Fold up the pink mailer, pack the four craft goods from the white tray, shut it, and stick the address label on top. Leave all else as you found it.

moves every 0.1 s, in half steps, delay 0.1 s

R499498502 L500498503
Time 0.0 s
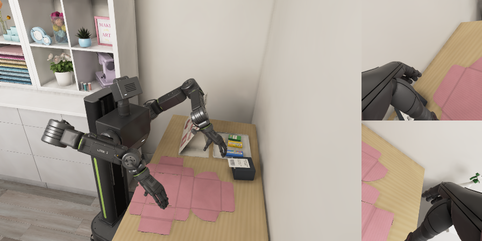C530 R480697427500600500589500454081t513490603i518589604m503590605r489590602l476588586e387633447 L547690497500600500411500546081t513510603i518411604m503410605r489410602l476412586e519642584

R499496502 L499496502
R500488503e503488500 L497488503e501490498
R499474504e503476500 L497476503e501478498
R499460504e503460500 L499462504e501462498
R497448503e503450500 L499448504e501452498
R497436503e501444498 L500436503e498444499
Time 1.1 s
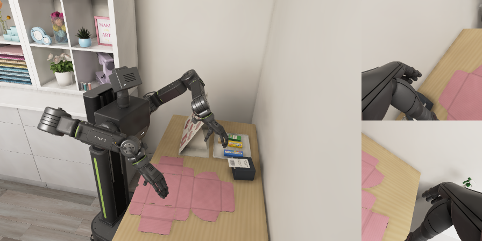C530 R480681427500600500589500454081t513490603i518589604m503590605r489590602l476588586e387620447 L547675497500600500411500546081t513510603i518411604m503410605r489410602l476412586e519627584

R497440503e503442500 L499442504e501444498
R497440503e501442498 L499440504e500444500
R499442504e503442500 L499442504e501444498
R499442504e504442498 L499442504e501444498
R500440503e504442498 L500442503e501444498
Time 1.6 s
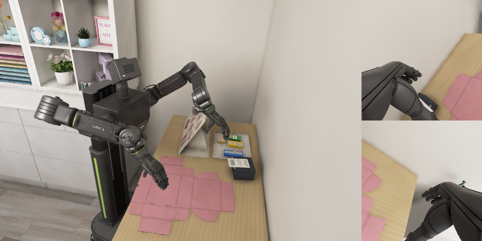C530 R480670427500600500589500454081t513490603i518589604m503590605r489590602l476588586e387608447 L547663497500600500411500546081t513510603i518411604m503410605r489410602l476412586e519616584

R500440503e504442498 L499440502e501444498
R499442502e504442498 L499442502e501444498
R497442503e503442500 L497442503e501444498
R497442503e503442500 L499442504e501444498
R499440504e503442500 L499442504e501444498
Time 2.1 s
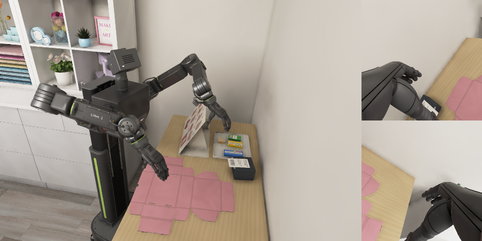C530 R480659427500600500589500454081t513490603i518589604m503590605r489590602l476588586e387597447 L547652497500600500411500546081t513510603i518411604m503410605r489410602l476412586e519605584

R499442504e504442498 L499442504e501444498
R500444503e504442498 L499444504e501444498
R499452502e505442497 L500452503e503446497
R499462502e505452497 L499464502e503458497
L499478502
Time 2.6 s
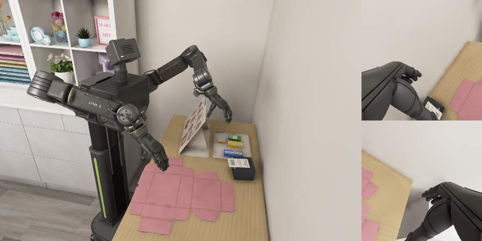C530 R480648427500600500589500454081t513490603i518589604m503590605r489590602l476588586e387586447 L547641497500600500411500546081t513510603i518411604m503410605r489410602l476412586e519594584

hold
R499494504
hold
hold
hold
B498499501
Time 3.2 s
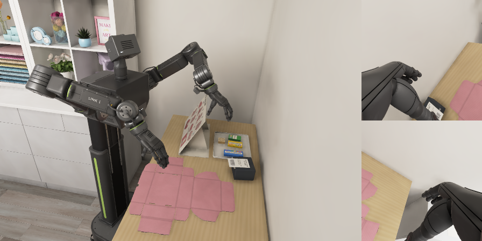C530 R480645427500600500589500454081t513490603i518589604m503590605r489590602l476588586e387582447 L547639497500600500411500546081t513510603i518411604m503410605r489410602l476412586e519590584

L499498504 B490497504
B478493510
B466488516
B456483521
B448480525
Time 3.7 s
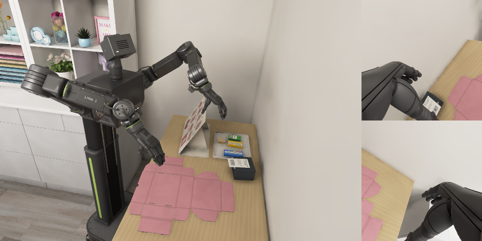C530 R475645431500600500590500457081t513490603i518589604m503590605r489590602l476588586e381582448 L539639503499600500410499543081t513510603i518411604m503410605r489410602l476412586e510590589

B442479528
B440478528
B442478527
B447480525
B454483522
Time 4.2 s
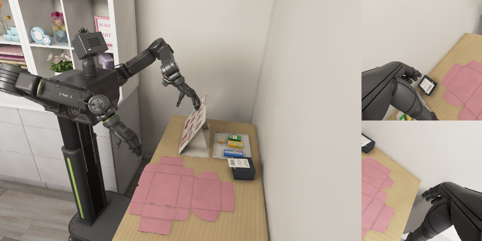C530 R453645441500600500594500466081t513490603i518589604m503590605r489590602l476588586e360582448 L509638519500600500406500534081t513510603i518411604m503410605r489410602l476412586e474590601

B464487518
B475491512
B488496506
hold
hold
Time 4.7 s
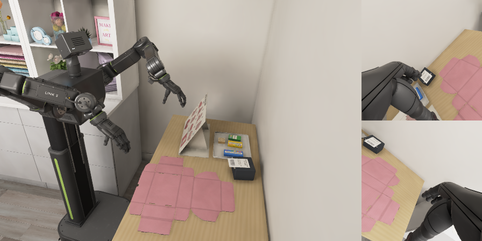C530 R442645444500600500596500471081t513490603i518589604m503590605r489590602l476588586e349582447 L495638525500600500404500529081t513510603i518411604m503410605r489410602l476412586e453591606

hold
hold
hold
hold
hold
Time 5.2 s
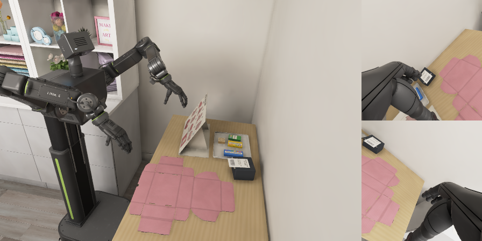C530 R444645444500600500596500471081t513490603i518589604m503590605r489590602l476588586e348582447 L496638525500600500404500529081t513510603i518411604m503410605r489410602l476412586e453590606

hold
hold
hold
hold
hold
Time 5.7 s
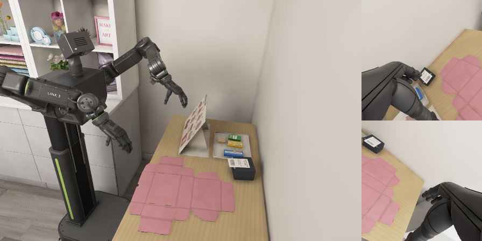C530 R444645444500600500596500471081t513490603i518589604m503590605r489590602l476588586e348582447 L497639525500600500404500529081t513510603i518411604m503410605r489410602l476412586e453590606

R499498502
R501502496500498497500
R505506488500494494500e495528475
R507512477499490489500e489552458
R510520464500488484500e485576444
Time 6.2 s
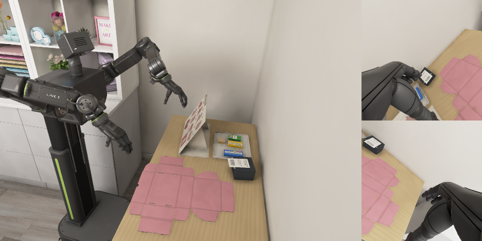C530 R444646443501600500596499472081t513490603i518589604m503590605r489590602l476588586e348583446 L496639525500600500404500529081t513510603i518411604m503410605r489410602l476412586e453590606

R512530452499486480500e481600436
R518544446497484476500e481626430
R522558445497482473500e483648432
R527572444495484469500e486674437
R531586450495484469500e492690451
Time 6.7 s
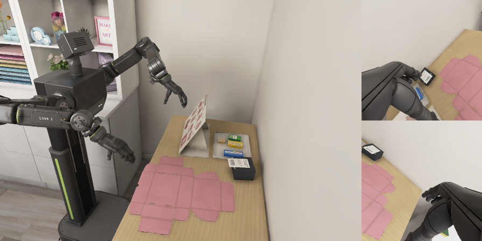C530 R448654433516599500597484483081t513490603i518589604m503590605r489590602l476588586e344603434 L496639525500600500404500529081t513510603i518411604m503410605r489410602l476412586e453590606

R534600458492488469500e502706467 Le501504498
R536612471491490471500e511712488
R542618486491492474500e519712509
R544620501491494476500e529702528
R545616518492496479500e536688544
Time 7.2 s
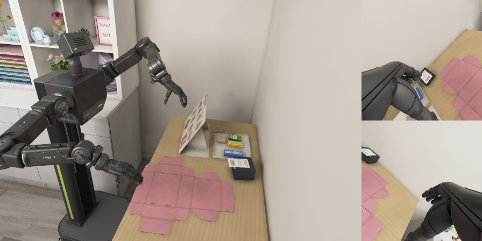C530 R456674425535594498593465492081t513490603i518589604m503590605r489590602l476588586e344642427 L496639525500600500404500529081t513510603i518411604m503410605r489410602l476412586e453590606

R545610531492498482500e539668555
R542596540493498486500e540646561
R540582543494498489500e538620560
R532564539e535592554
R525546532497500495500e526564544
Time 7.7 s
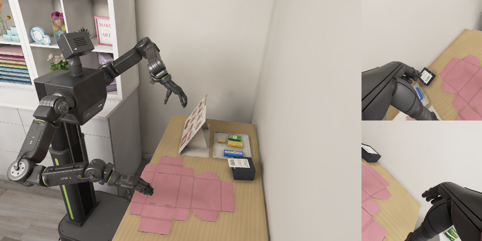C530 R466694431545589495589455495081t513490603i518589604m503590605r489590602l476588586e351674437 L496639525500600500404500529081t513510603i518411604m503410605r489410602l476412586e453591606

R514526523498500496500e518540529
hold
hold
hold
hold
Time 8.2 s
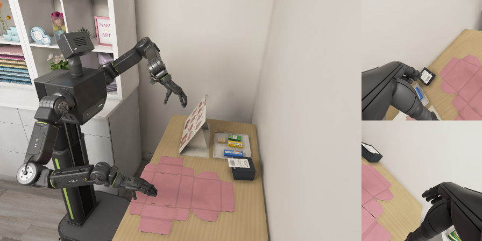C530 R468699434547588494588453496081t513490603i518589604m503590605r489590602l476588586e354682442 L496639525500600500404500529081t513510603i518411604m503410605r489410602l476412586e453590606

hold
hold
R496496505
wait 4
L499500502
L494508495493498505500
L484522478481496515500
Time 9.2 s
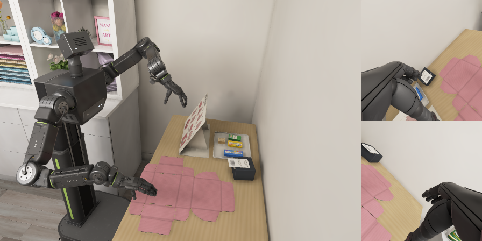C530 R468698434547588494588453496081t513490603i518589604m503590605r489590602l476588586e354682442 L496639525500600500404500529081t513510603i518411604m503410605r489410602l476412586e453590606

L470540455465492531500
L454556434448484547500
L439566412431474567500
L425566397417462589500
L417554391405450611500
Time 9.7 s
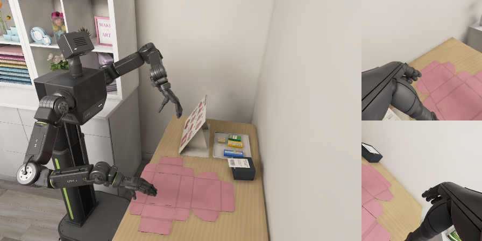C530 R468698434547588494588453496081t513490603i518589604m503590605r489590602l476588586e354682442 L488648512475592470405481523081t513510603i518411604m503410605r489410602l476412586e458598606

L423536393400436636500e547648510
L441518406399424659500e539666516
L472502428402412680500e528682522
L514498457406406699500e509688529
L558508492411404714500e490694536
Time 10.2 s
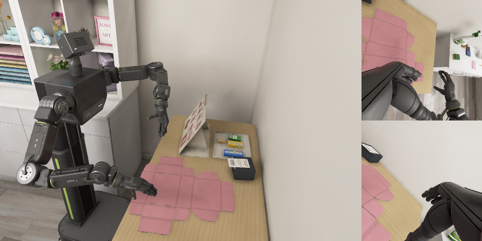C530 R468698434547588494588453496081t513490603i518589604m503590605r489590602l476588586e354682442 L475651490453507412450416521081t513510603i518411604m503410605r489410602l476412586e466625607

L596532530413404724500e470692543
L625568569415406728500e451688550
L637608604416408724500e434676554
L634646633415410713500e420662555
L617676652418412697500e412642556
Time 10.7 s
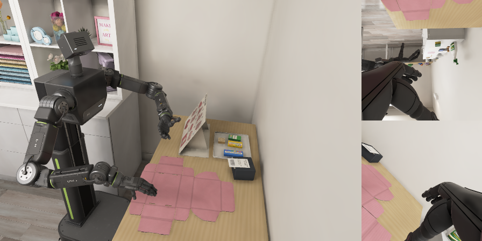C530 R468698434547588494588453496081t513490603i518589604m503590605r489590602l476588586e353682442 L498659499557457430548447570081t513510603i518411604m503410605r489410602l476412586e462660616

L592694662420414677500e407622554
L562694663424418654500e410600551
L535684655432422629500e415580545
L515662638443430604500e426562539
L501632615456440581500e440546530
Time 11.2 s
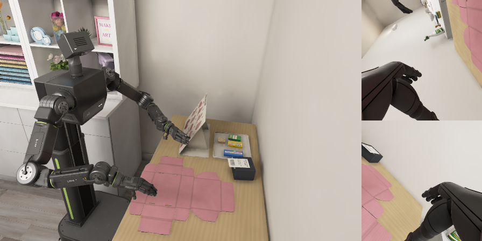C530 R468698434547588494588453496081t513490603i518589604m503590605r489590602l476588586e354682442 L515697530594529481508534594081t513510603i518411604m503410605r489410602l476412586e445683626

L496598587468454557500e456530523
L494560556480470535500e473518513
L495530530e486510507
Le494504500
hold
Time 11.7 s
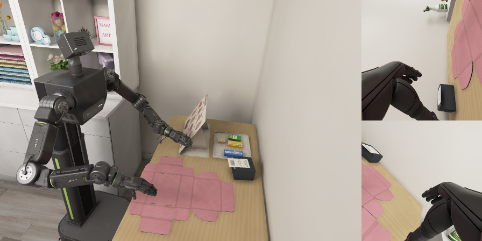C530 R468698434547588494588453496081t513490603i518589604m503590605r489590602l476588586e354682442 L515713544583556495473547584081t513510603i518411604m503410605r489410602l476412586e436689631

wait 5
L497498503
hold
hold
hold
R527530502500496516500t500504501i500496501m500496500r500496500l500497502 L496506502498494514500t500496501i500504501m500504500r500504500l500503502
R556562503499494531500t500510501i500490501m500490500r500490500l500493504 L496514499496486529500t500490501i500510501m500510500r500510500l500507504
R580588503499492544500t500511501i500488501m500488500r500488500l500491504 L495520496496480539500t500489501i500512501m500512500r500512500l500509504
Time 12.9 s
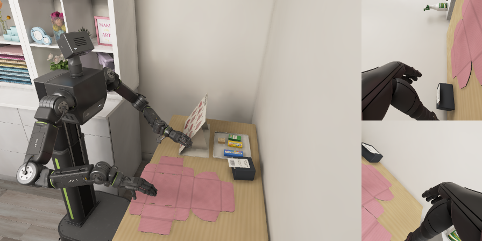C530 R469699434545589494589455496081t513490603i518588605m503589605r489589602l476587586e355682442 L514714544582558496471547583081t513510603i518412605m503411605r490411602l476413586e436689631

R587598504499490550500t500513500i500488500m500488500r500488500l501490504 L497524495496476544500t500487500i500512500m500512500r500512500l501510504
R590600504499490552500t500506500i500497500m500497500r500494500 L494524495495476546500t500496500i500499500m500501500r500506500l501506502
R590598507499490552500t500509500i500496500m500498500r500494500l500495502 L494522498495476546500t500490500i500504500m500503500r500506500l500505502
R587596507498490551500t500502500m500498500r500498500l500496501 L493522499493476544500t500497500i500502500m500502500r500502500l500504501
R584592507498490548500t500503500i500496500m500495500r500496500 L493522499494478543500t500496500i500503500m500505500r500504500
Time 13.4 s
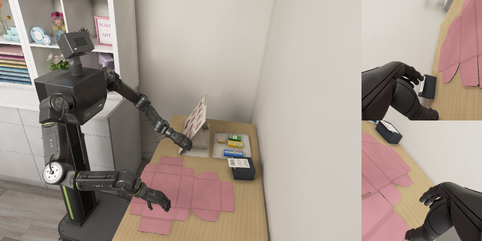C530 R484719434515599497599485502058t513505605i518575606m503577605r490575602l477575591e381682446 L513719544562578505447538576061t513496605i518423606m503422605r490425602l477424591e441687627

R562568509497490537500i500497500m500495500r500498500 L496524499494478543500i500504500m500505500r500502500
R535538509t500508500i500497500m500498500 L495524496494476543500t500491500i500504500m500502500
Rt500501500i500500499m500499500 L494524498495476546500t499500500i500499500m500501500
Rt500499500i500500499m500499500 L493522496495476546500t500501500i500501500m500501500
R499498502499500502500i500501500 L493524496495476546500
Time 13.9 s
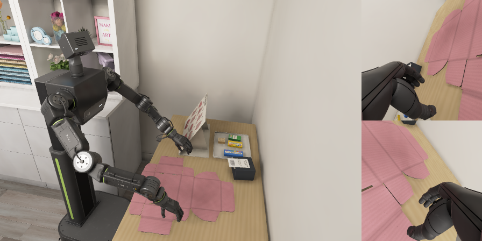C530 R495732435492600496599508507047t513511605i518570605m503572605r490571602l477572592e405675456 L512725543535593509426522564047t513488605i518429606m503428605r490429602l477428592e444686621

R499498502 L497526497495476546500
Ri500500501 L498526499493476544500
Ri500499500 L496526499493476544500
L496520499494482534500
L496510499497488521500
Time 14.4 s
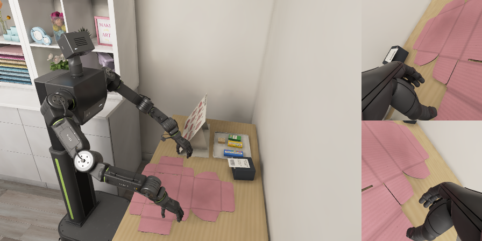C530 R495732435491600496599509507050t513508605i518571606m503571605r490571602l477572592e406674457 L510730543503600508414499551050t513492605i518429606m503429605r490429602l477428592e446685614

hold
L499500502500498503500
hold
hold
R497524503 L497526503
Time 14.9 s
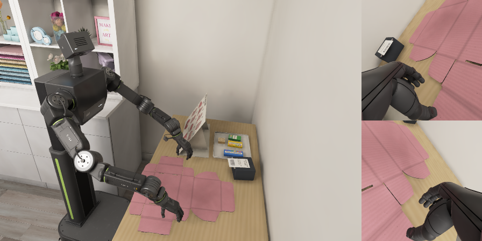C530 R495732435491600496599509507050t513508605i518570605m503571605r490571602l477572592e406674457 L510732542493600507412491546050t513492605i518429606m503429605r490429602l477428592e447685611

R497548503 L497550503
R495562506 L494562500
R494556510 L493556499
R490538515 L488540495
R484522515 L482524490
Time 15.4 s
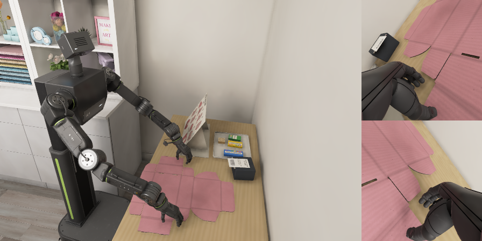C530 R495741435491600496599509507050t513508605i518570605m503571605r490571602l477572592e409675460 L509741542493600507412491546050t513492605i518429606m503429605r490429602l477428592e446687610

R475510513500498500500 L476512487500502500500e498504496
R464504508500496500500 L471504485500506500500
R447500496500490500500 L463500484500510500500
R431498488500484500500 L455500482500516500500
R421498478500480500500 L447500478500518500500
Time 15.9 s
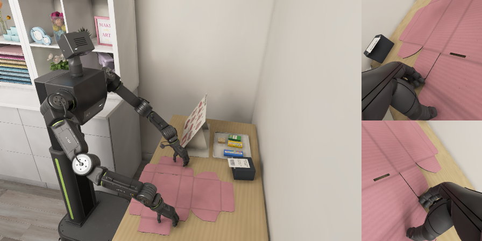C530 R489743437492600495599509510050t513508605i518571605m503571605r490571602l477572592e403680458 L505743539494600507413491549050t513492605i517429606m503429605r490429602l477428592e444689610

R415498476500480500500 L446500477500520500500
R422498477500482500500 L449500479500520500500
R432498481502484501500 L456500483500516500500
R455498487502488501500 L470500489500512500500
Li501500499
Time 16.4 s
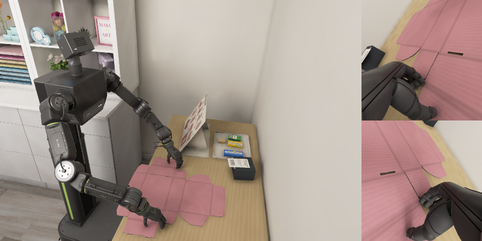C530 R475743432493600494597509522050t513508605i517571605m503571605r490571602l477572592e387683450 L495743535496600508420491559050t513492605i517429606m503429605r490429602l477428592e442690612

hold
hold
Li501500500
hold
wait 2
Li500500501 B496500500
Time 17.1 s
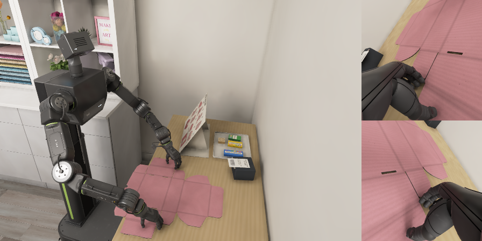C530 R473743431492600494597509524050t513508605i517571605m503571605r490571602l477572592e385683449 L494743535495600508421491561050t513492605i518430605m503429605r490429602l477428592e442691612

B485499500
R495498503i501499501 B474498500
B472497500
B482498500
hold
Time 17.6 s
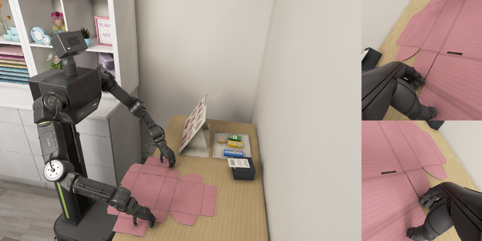C530 R462742434493600494597508524050t513508605i518571606m503571605r490571602l477572592e376684451 L483743537496600508421492561050t513492605i518429606m503429605r490429602l477428592e433691614

Ri500500499
hold
Ri499505500 Li499496500
Ri499504500
Li499495500
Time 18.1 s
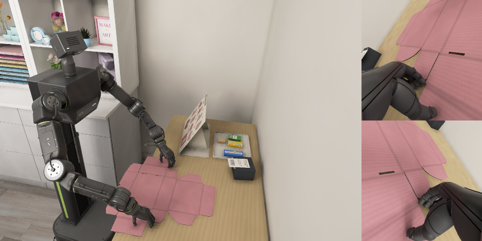C530 R463743434492600495597509524049t513508605i518569605m503571605r490571602l477572592e376683451 L484743537495600508421491561048t513492605i518432605m503429605r490429602l477428592e432691614

Ri500503500 Li499496500
Ri500501500
Li500497500
hold
hold
R500464503 L499464502498500499500
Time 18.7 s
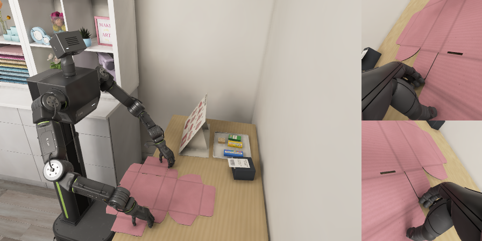C530 R463743434492600494597509524050t513508605i517571605m503571605r490571602l477572592e375683451 L484743537496600508421491561050t513492605i517429605m503429605r490429602l477428592e432691614

R502436507500498500500t500502500i500497500m500498500r500497500l500498500 L493434499497500497500
R505428534500490497500t500506500 L467424490492500491500i501500500
R506446566501480496500t501514499i500492500m500496500 L433440473488500484500i500501500
R507472599502472494500t500502500i500498500m500499500 L399464460481500476500i500502500
R508490621504464493500t500497500i500501500 L379484450477498472500
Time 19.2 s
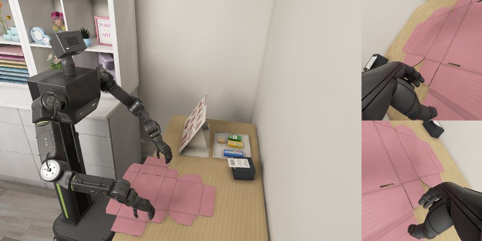C530 R464734439494600494595508530038t513516604i517566605m503568605r490569602l477570592e373682449 L479733534501600504421498561051t513492605i518428605m503429605r490429602l477428592e431691617

R509502635504462493500i500503500 L366494444474498469500
R508508643502460491500 L361498440471498469500
R508510643502460491500 L358498437471500469500e407556488
R507510638502460491500 L358498437471500467500e404552482
R504506602502472494500 L358498437471500467500e401546477
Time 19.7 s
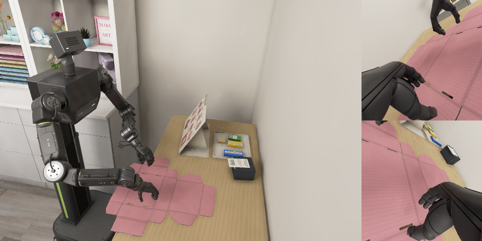C530 R466734465501600494584502554045t513511605i517568605m503568605r490568602l477570592e373687453 L454732522522597487423525558050t513492605i517429605m503429605r490429602l477428592e416701617

L358500440471498467500e397542472
R500500524 L360500439472498468500
R499500507501498498500 L366500441474500469500
L401498456480500477500
L442498476
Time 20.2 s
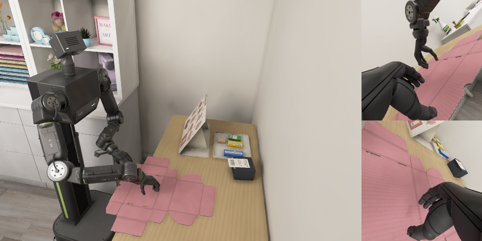C530 R467735475503600496579500562045t513511605i517568605m503568605r490568602l477570592e375689456 L428732510542586471430551550050t513492605i517429605m503429605r490429602l477428592e397709612

L475498492
R500498503
hold
hold
L499496502
hold
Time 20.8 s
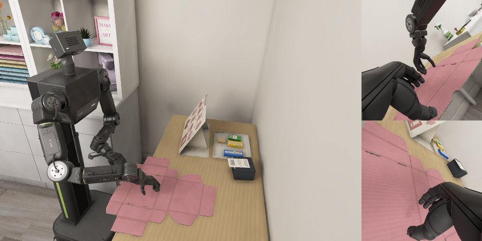C530 R467735475504600496579500562045t513511605i517568605m503568605r490568602l477570592e375689457 L423731508545583468432556548050t513492605i517429605m503429605r490429602l477428592e391711610

Re504508495 Le504514498
Re504516493 Le506524500
Re502522491 L499500502e504530498
L499500502e504526498
hold
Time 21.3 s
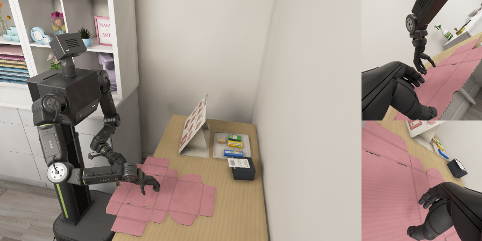C530 R467735475504600496579500562045t513511605i517568605m503568605r490568602l477570592e375691456 L423731508545583468432556548050t513492605i517429605m503429605r490429602l477428592e392713610

hold
hold
hold
R502518507500498500500 L505532504
R505536510 L509562505498500499500
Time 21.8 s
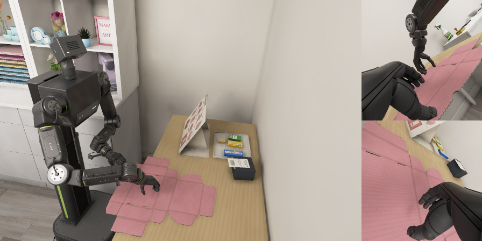C530 R467735475504600496579500562045t513511605i517568605m503568605r490568602l477570592e375692455 L423731508545583468432556548050t513492605i517429605m503429605r490429602l477428592e392715609

R506546511499498502500 L520578504
R503544508499498502500 L529572504
R500538506 L541552499
R499532504 L546528495
R499522502 L545492494502500501500e532496491
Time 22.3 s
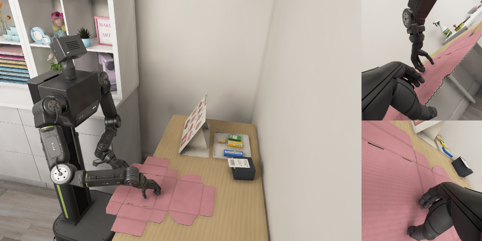C530 R468743476503600496578500563045t513511605i517568605m503568605r490568602l477570592e377694458 L429744508546583467433556548050t513492605i517429605m503429605r490429602l477428592e393715610

L538460493e533496492
L532440494502502504500e534494495
L533430492503502505500e535492493
Ri501501501 L540430490505504507500t498494500
L550434488506506505500t498491500
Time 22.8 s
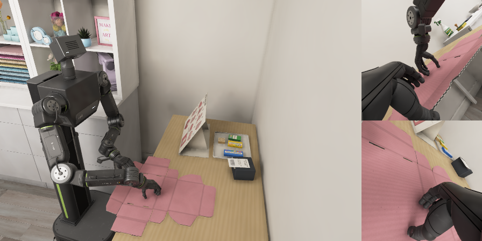C530 R468743476504600496578500563045t513511604i517568605m503568605r490568602l477570592e377694458 L435736506544584468432554549058t514499604i517429605m503429605r490429602l477428592e398714608

L561446485506508508500t498489500
Ri502501501 L571460482508506509500t498488500
L580474482509506511500t498488500
L582488482509506511500t498487500
L580504482509504511500t498487500e559474478
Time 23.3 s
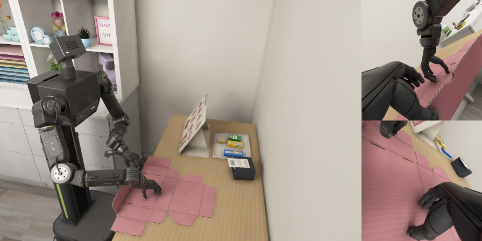C530 R468743476504600496578499563045t513511604i517568606m503568605r490568602l477570592e377694458 L447728504537588471431547555054t513496604i517429605m503429605r490429602l477428592e408711605

L575518484509504511500t498488500
Ri502501500 L563526486509502511500
L550528488508502509500
L535522493
Rt499499500i502501500
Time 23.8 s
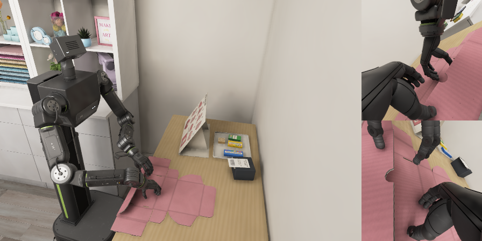C530 R468743476504600496578499562045t513511604i517568605m503568605r490568602l477570592e377695458 L458732501530592475429539559049t513491605i517429605m503429605r490429602l477428592e417707600

Lt498492500
hold
Rt500498501
Ri502499501 Lt496491499
L502506501
Rt500497501i501499501 L476488509495500493500t496490499
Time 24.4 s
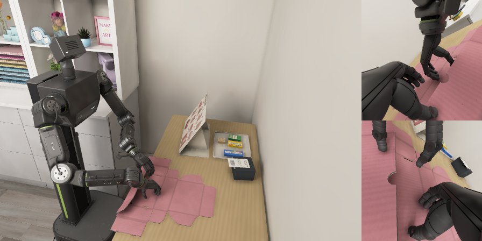C530 R468743476504600496578500562045t512511604i518569605m503568605r490568602l477570592e377695458 L459732501529593476428537559051t514493605i517429605m503429605r490429602l477428592e419706599

Rt500497500 L446466516489500488500
L417450531486498485500t496492499
Rt500498500 L398446544485498487500t497496500e447526555
L392460563483500496500t498499500e443522575
Ri500501500 L393480580478502504500t499502500e439516601
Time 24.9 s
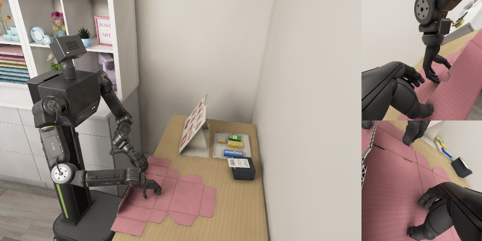C530 R469743477504600496578499563045t513510605i519568606m503568605r490568602l477570592e377695458 L449726504534589471430545556043t510484604i517429605m503429605r490429602l477428592e412709605

L397496593474504509500t502506500e432506621
Ri499500500 L400510599473506513500t503507500
L410530600477506512500
Rt500499500 L426552594484504510500
L453574578t501502500
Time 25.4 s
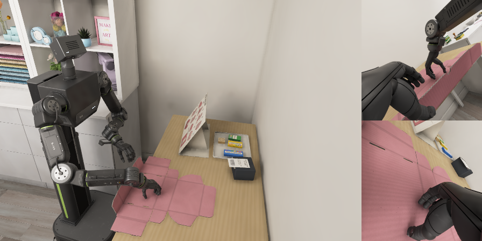C530 R469743477504600496578500563045t512510605i518568605m503568605r490568602l477570592e377694458 L430724521530585456429550550048t512490604i517429605m503429605r490429602l477428592e400711627

L481590558e463480563
L508602536499502502500e482488532
Rt501499500i500501501 L531602522e496496510
L555576510e517498496
L574542503500502503500e539496494
